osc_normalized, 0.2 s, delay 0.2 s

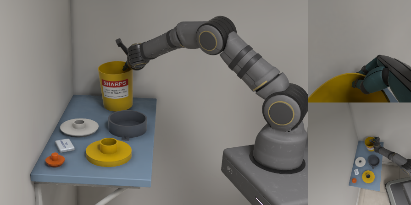R 317 -606 137, 39 -68 -62, -87 -50 0, 0, tips 12 34 104, 18 41 105, 3 44 105. Base. Camera 748 865 652, -32 -86 -39, -94 33 4

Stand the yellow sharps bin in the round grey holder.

[0.093, 0.184, 0.146, 0.012, 0.001, 0.132, 1.00, 0.000, 0.000, 0.000, 0.000, 0.000, 0.000, 0.000, 0.000, 0.000, 0.000, 0.000, 0.000]
